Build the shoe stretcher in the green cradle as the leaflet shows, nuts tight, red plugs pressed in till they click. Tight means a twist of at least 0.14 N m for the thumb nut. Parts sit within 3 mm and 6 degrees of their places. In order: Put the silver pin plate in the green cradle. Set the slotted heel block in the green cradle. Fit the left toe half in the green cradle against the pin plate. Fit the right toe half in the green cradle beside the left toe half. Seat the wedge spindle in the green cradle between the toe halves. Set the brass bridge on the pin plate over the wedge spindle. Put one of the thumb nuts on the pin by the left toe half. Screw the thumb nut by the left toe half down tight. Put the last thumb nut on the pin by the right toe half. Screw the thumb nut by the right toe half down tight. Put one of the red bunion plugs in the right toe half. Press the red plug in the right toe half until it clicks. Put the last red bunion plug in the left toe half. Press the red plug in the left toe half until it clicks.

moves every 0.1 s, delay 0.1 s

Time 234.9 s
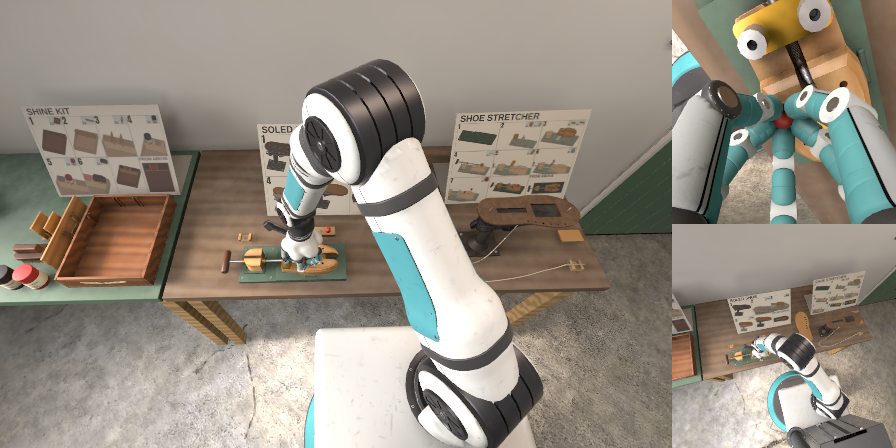C558 R478708352500600499598500521012t500484644i514495646m508510646r492510646l487496646e507555315

R501500499
R501501498
R501502498
R501503499
R501504499
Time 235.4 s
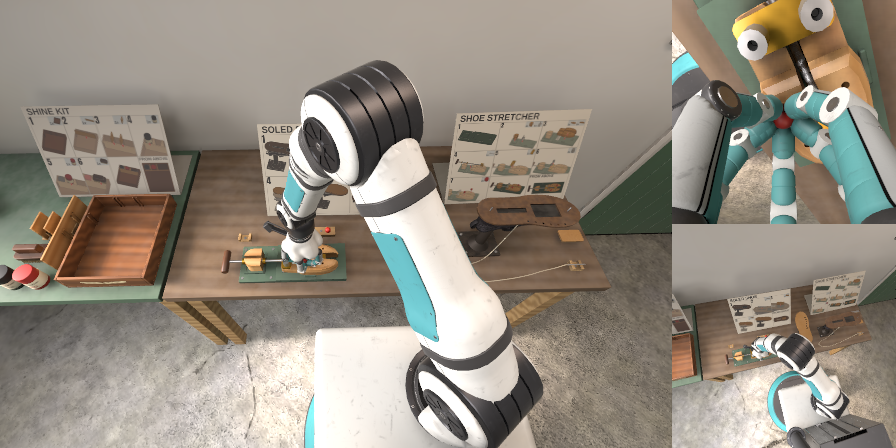C558 R478709352500600500598500521012t500484644i514495646m508510646r492510646l487496646e507555315

R501504499
R500503499
hold
Rt500502499l512505493
hold
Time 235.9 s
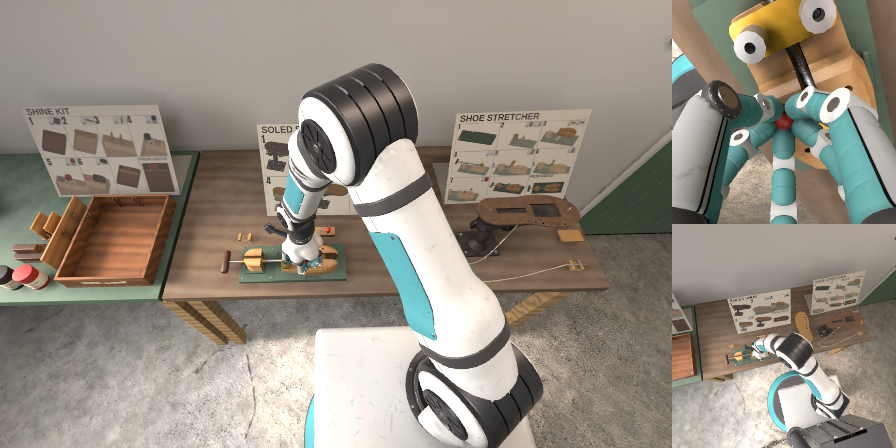C558 R478711352500600500598500521012t500485644i514496646m508511646r492511646l487496646e506557316

Ri489505494m494492495r506492495l510504494
Rt500501500i495502498m497497498r503497498l504502498
Rt500499500i500499500m500500499r500501500l499500500
R500495500i501500500m500500499
R500490500t500497502i497500499m498498499r501498499l502500499
R501490499t500505498i486504492m491488492r508488492l514504492
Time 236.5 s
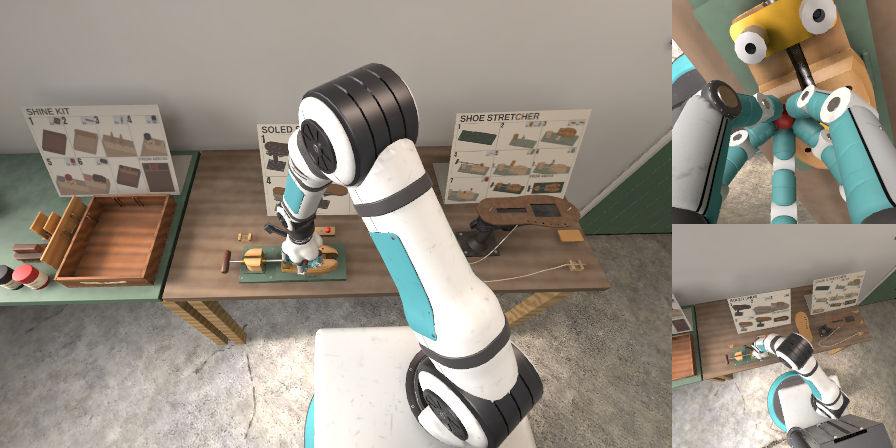C558 R478710352500600500598500521015t500484644i515495647m509512646r491512647l485496646e506556315

Rt500508496i483505490m490487491r510486490l516504491
Rt500509495m491488491r509488491l514504491
Rt500497503i504500503m502503503r499502503l496500503
Rt500499503i501501503m500501503r500501503l498501503
Rm500500503r501500502l499501503
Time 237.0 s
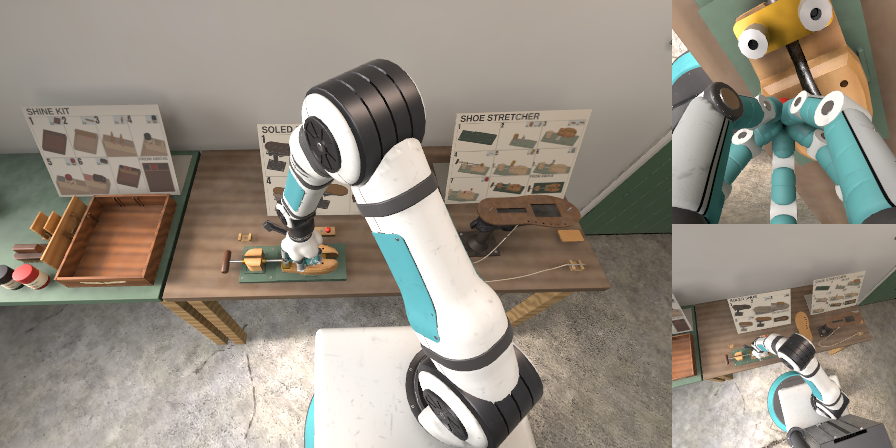C558 R478708352500600500598500521009t500485645i510496645m506509645r493509646l491496644e507555314

Rt500504501i497502501m498497501r503496500l502502501
Rt500505500i495502500m497495500r504495500l504502500
Rt500506500i494503502m495493501r505493501l505503501
Rt500507499i493503501l507503502
Rt500508499
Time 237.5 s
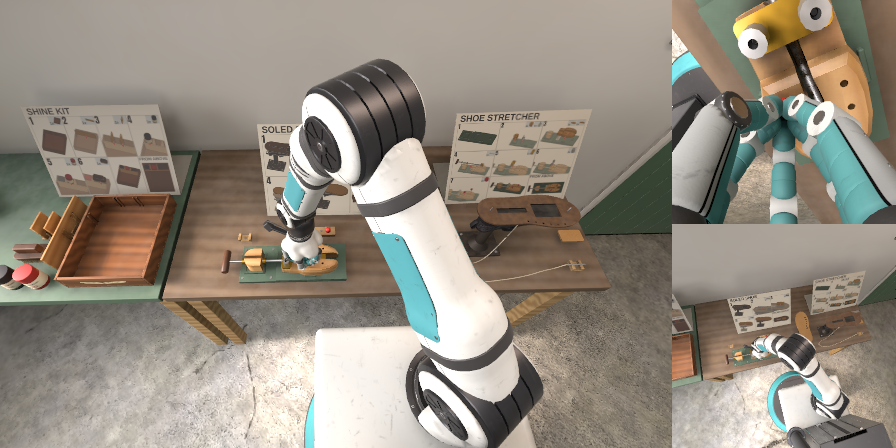C558 R478708352500600500598500521007t500487648i509496650m506509651r493509651l491496649e507555314

Rt500509498r504495497
R501502499t500508495i490504494m493490494r508490494l510504494
R501505499t500507495l509503494
R501506499t500508495i489504495m491489494r509488494l510504495
R501507499m491489494r509488494
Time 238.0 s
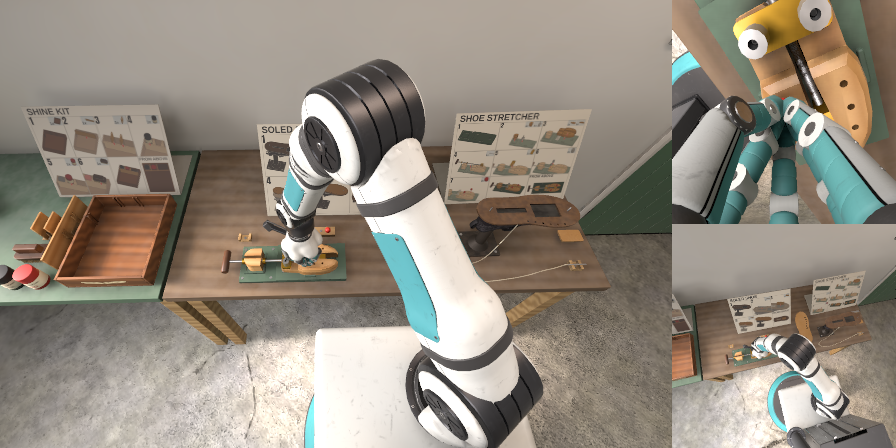C557 R478708352500600500598500521006t500488649i508497651m505508651r494509652l493497651e507555315

R501509499r510488494
R501509499m492489494
R501510499i491505495m493490495r508490494l509505495
Rm492490494r509489494
Rt500508496
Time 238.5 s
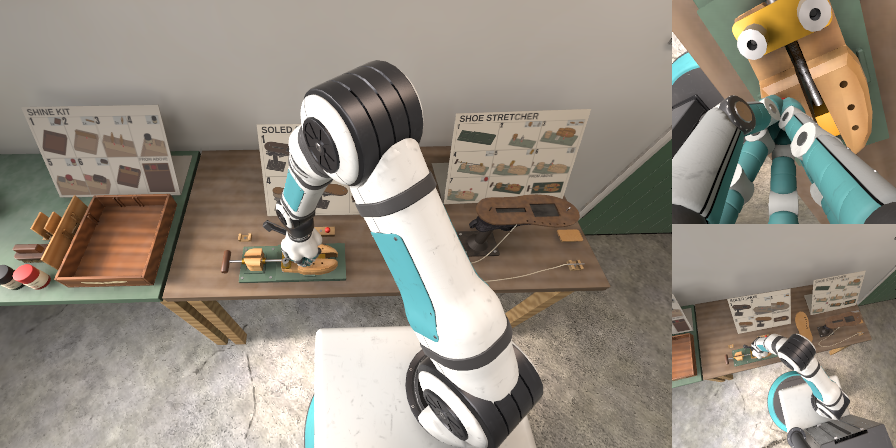C557 R477708353500600500598500521005t500487649i507497651m505507651r493508652l492497651e506556315

Rr509489493
Ri493505496m492490494r508489494
R501507499t500507496i493505495l508505495
R501504499i494505495m491490494
R501502498r508489494
R501498498t500507496i494505495m491490493r507489494l508505495
R501491499t500506496i494505495l507505495
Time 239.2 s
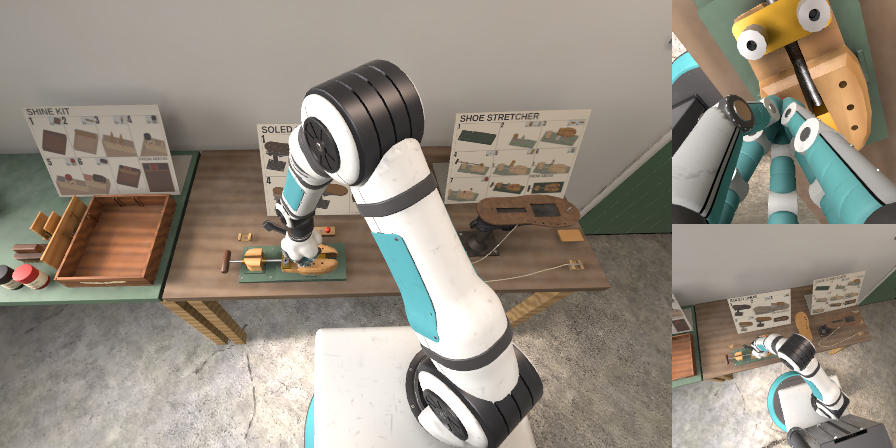C558 R478708352500600500598500521005t500487649i508496651m504507651r493508652l492497651e507555315

R502483501500501500500i495504496m492491494r506489494l506504496
R505478507500504500500t500503497i499503498m494493497r505493496l502503498
R508479515500508500500t500495498i508500499m500501498r499501497l492500499
R512484525500512500500t500489499i516497498m504507497r494508497l484498498
R516490533500516500500t500489499i519496499m503505494r494509495l480496499
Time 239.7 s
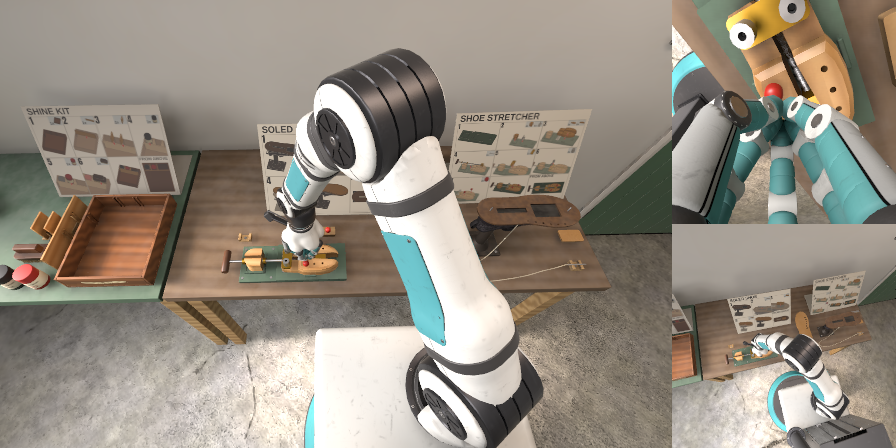C557 R479700356500600500599500515007t500486647i510496649m504508651r491508652l491496650e511551312

R519497541500520500500t500493500i512497498m508512499l487498498
R521502545500522500500i505498499m506507499l494498499
R520506543500521500500i499500499r499503499l500500499
R518509537501519500500t500501501r500501500l502500500
R514514527501515500500t500501500i498500500m501501500
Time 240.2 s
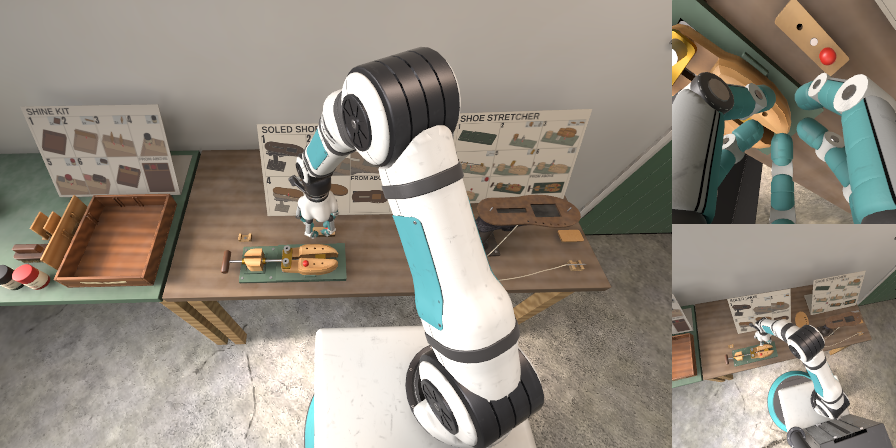C558 R489699377500600499598500479028t500476646i525493647m510517647r486517647l475494647e517556321

R510518519501510500500t500502500i498500500r501500500l502500500
R505518511501505500500l502500500
R502514504501502500500m501500500
R501508500i499500500
Ri499500500
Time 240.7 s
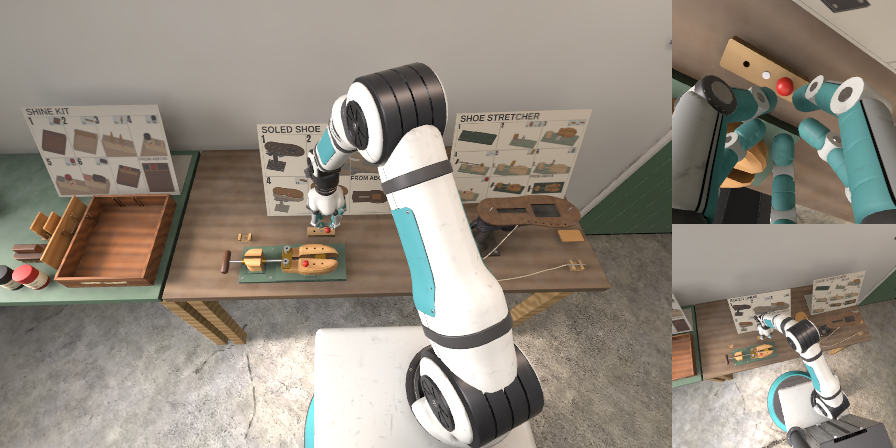C558 R493708387500600500593500463027t500478646i522493647m511517647r487517647l478494647e518564329

R501499499500500500500i499500500l501500500
Ri499500500m501500500
R501500499i499500500l501500500
R501506498
R501514498
R501521499
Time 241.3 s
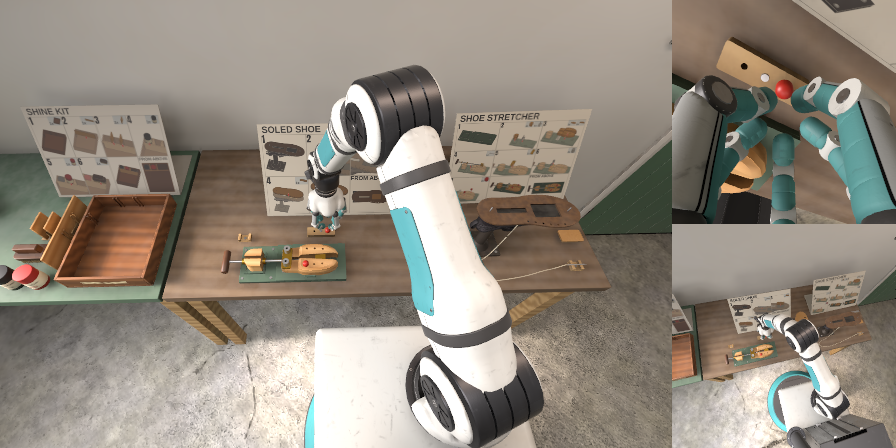C558 R493709387500600500593500463027t500478647i521493647m513517647r487517647l479494647e517566330

R501523499
R501520499
R501514499
R501507499
hold
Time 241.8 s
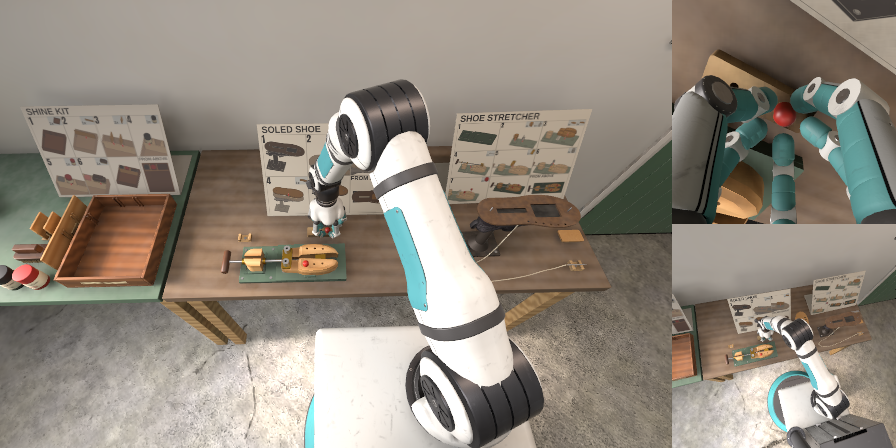C558 R493721386500600500593500463027t500478647i521494647m513517647r487517647l479494647e516573334

hold
Rt500501500i499500500m499499500l502500500
Rt500504500i496501500m497496500r503497500l505501500
Rt500505500i495501500r503496500
Rt500505500i495502500m497496500r503496500l505502500
Rt500505500i495502500m497496500r503496500l506502500
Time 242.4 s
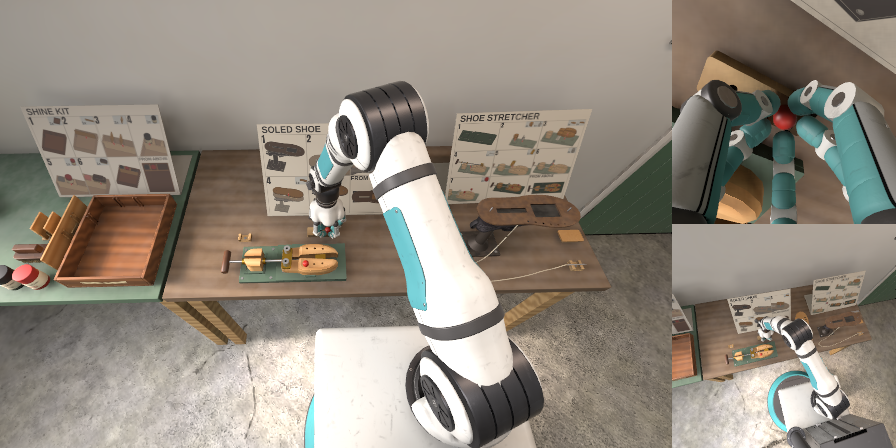C558 R493721386500600500593500463020t500482647i517494647m510514647r489515647l483495647e515573334

Rt500505500i495502500m497496500r503496500l505502500
Rt500503500i500500499m499499500r503496500
Rt500501500i497501499m498498499r501499500
Rt500504497i493502496m495494496r504495496l507502496
Rt500508495i488504494m492490493r506492493l512503493
Rt500510494i486504492m491487491r508489492l514504491
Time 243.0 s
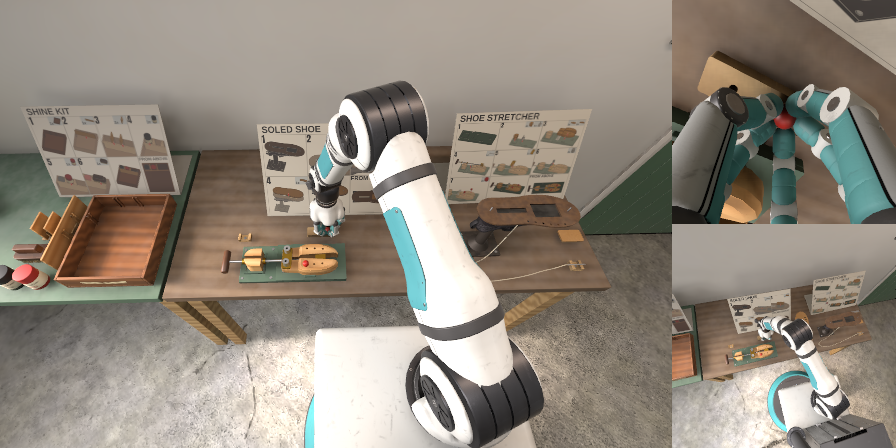C558 R493721386500600500593500463014t500485647i515495647m509513648r491512647l486496648e515573334

R501495499t500509495m491488492r507490493
R500489499
R500487499
R501489499i488504493
R501493499
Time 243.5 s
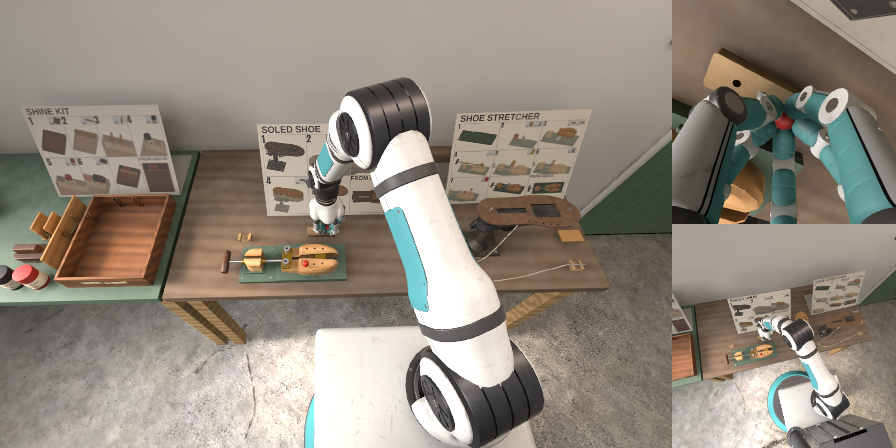C558 R493719386500600500593500463012t500486646i514495647m509512647r492511646l487496647e516571333

hold
hold
R500491495
R500483490500499500500
R498474484500498500500
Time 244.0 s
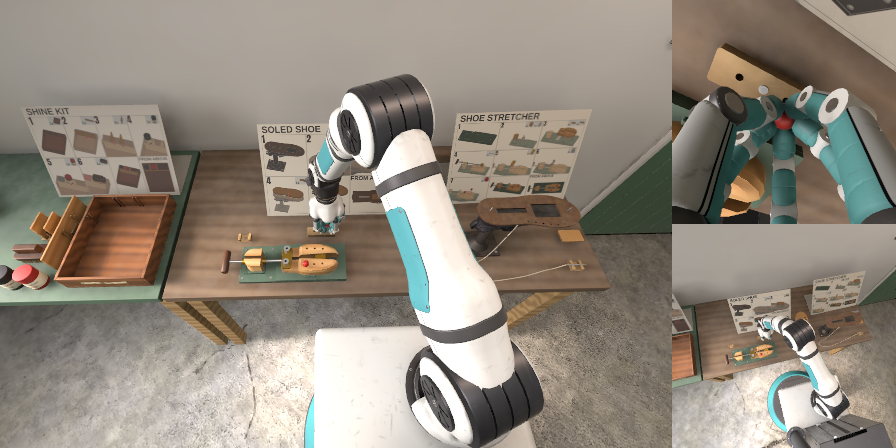C558 R493715385500600500593500463012t500486646i514495647m509512647r492511646l487496647e516569332

R498471478500497500500
R497473473500496500500
R497480471500496500500
R496489471500496500500
R497497473499497500500
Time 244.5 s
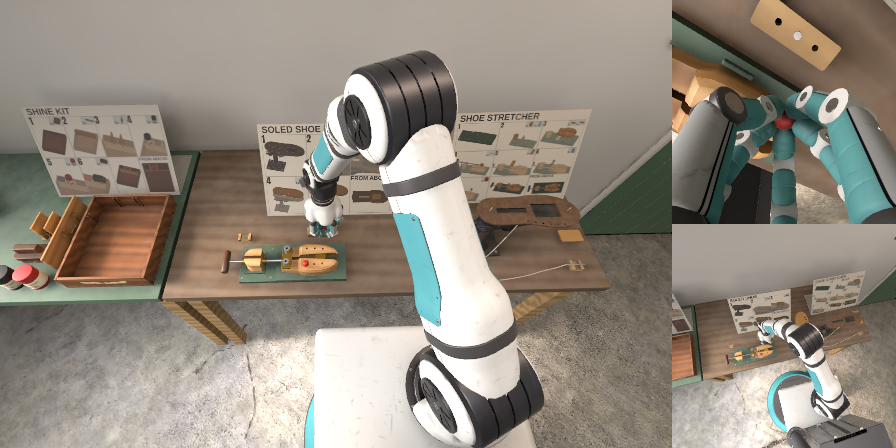C558 R491703374500600501595500469012t500486646i514495647m509512647r492511646l487496647e517556322

R498507480499498500500
R499513488500499500500
R500514493500499500500
R501511497
R501505499
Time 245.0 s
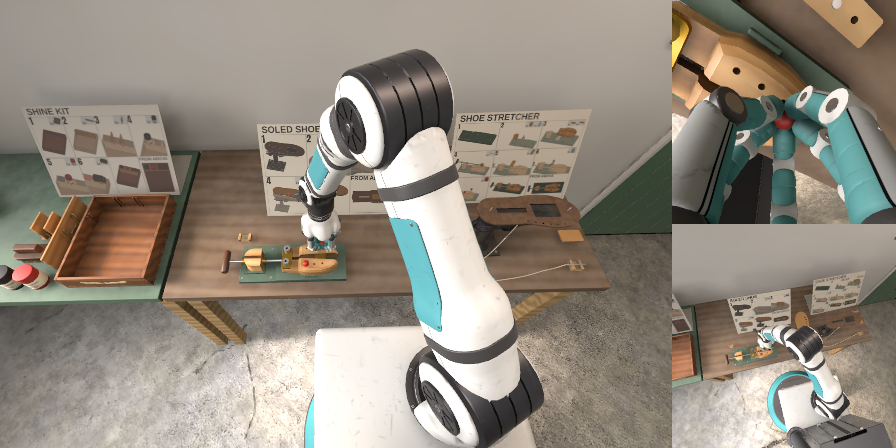C558 R490706365500600500596500472012t500486646i514495647m509512647r492511646l487496647e515556320

hold
R501499499r506491494
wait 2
R501500498
R501501498
R501502498
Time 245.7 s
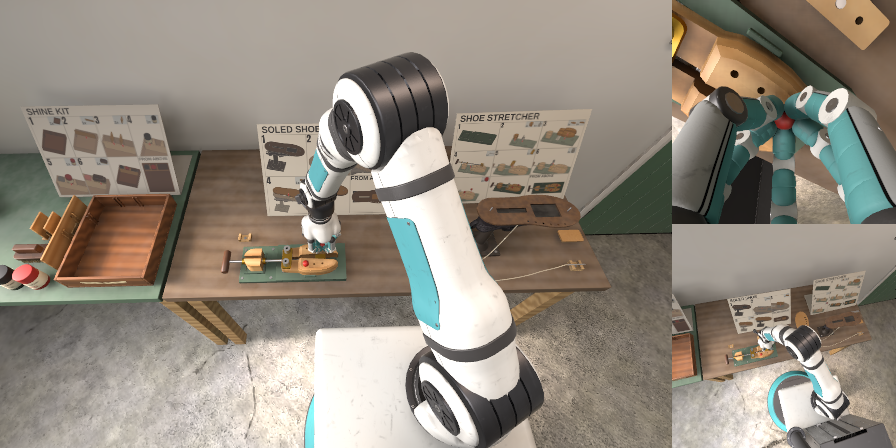C558 R490708365500600500596500472012t500486646i514495647m509512647r492511646l487496647e514557321

R500503499
R500504499
R501505499
hold
hold
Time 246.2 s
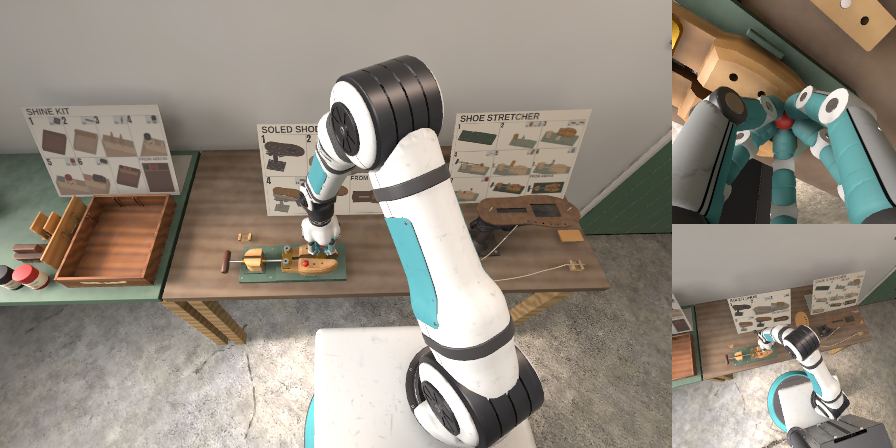C558 R490711365500600500596500472012t500486646i514495647m509512647r492511646l487496647e513558322

hold
Rt500507496i490504495m492490493r505492495l512503494
Rt500503498i496502498m497496497r502497498l505501497
Rt500499500i501500500m500501500r500501500l499500500
hold
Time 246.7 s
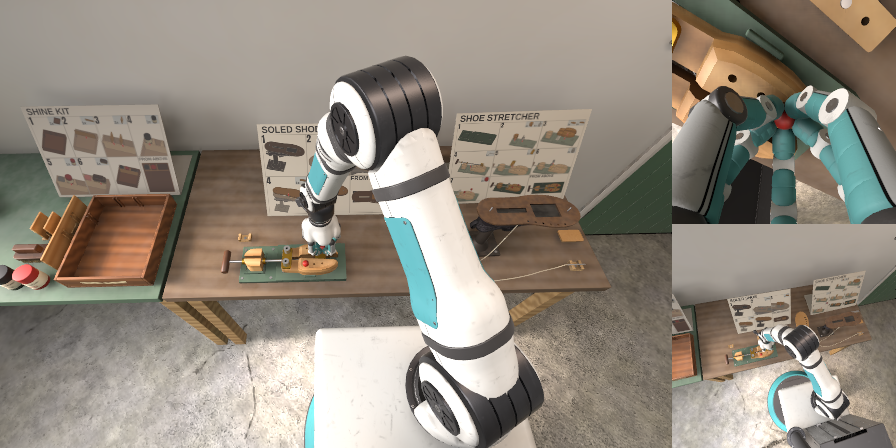C558 R490711365500600500596500472013t500485646i514496647m509512647r491512646l486496647e513558322

Rt500499500m501500500r500501500
Rt500499500i501500500m501500500r499500500l499500500
Rt500498500i502499500m501502500r499502500l498499500
Ri502499499m501502499r498502499l498499499
hold
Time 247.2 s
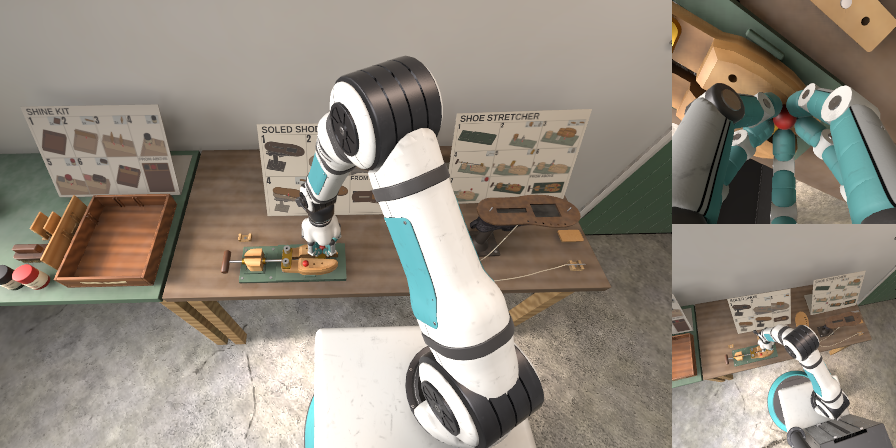C558 R490711365500600500596500472018t500483647i516495647m510514647r490513646l484495647e513558322

Rr499501500l498499500
Rt500499500
R501495499i500500501
R501490499t500501500m500499500l501500500
R501490499t500505500i497501500m498496500r502497500l505501500
Ri495502500m497496500l505502500
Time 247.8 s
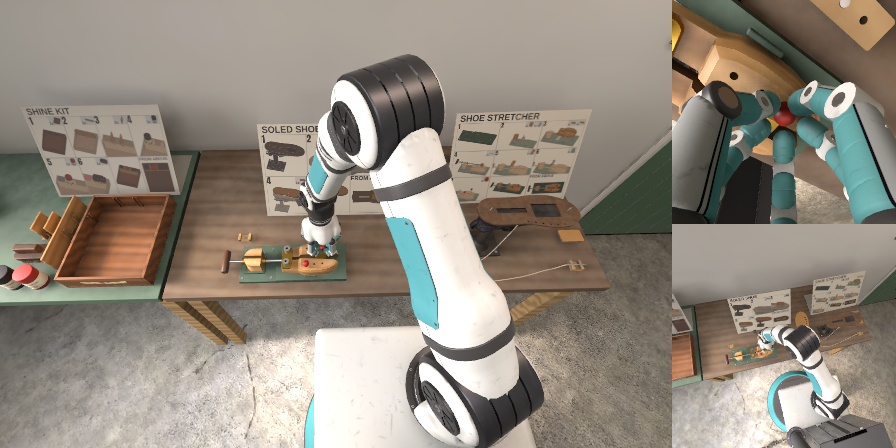C558 R490709365500600500596500472021t500482647i518494647m511515646r489515646l482494647e514557321

Rt500505500i495502500m497496500r503497500l505502500
Rt500505500i495502500m497496500r503496500l506502499
Rt500505500i494502500m497496500l506502500
Rt500505500i494502500m497496500r503496500l506502500
Rt500506499i494502499m496495499r503496500l507502501
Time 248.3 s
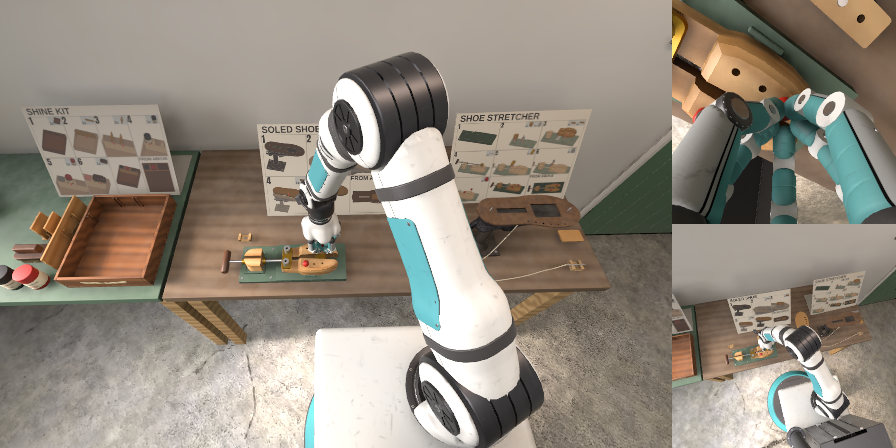C558 R490708365500600500596500472009t500489647i512496647m507510647r492511647l489497647e514556321

Rt500506499i491502501m495493501r503495500l508502501
R501501500r505493501
R501503500t500504497m495493499r506492500l507501497
R501506499t500507496i490503493m495492493r505492494l511502494
R501508499t500509496i488503495m494490494r506491492l512503495
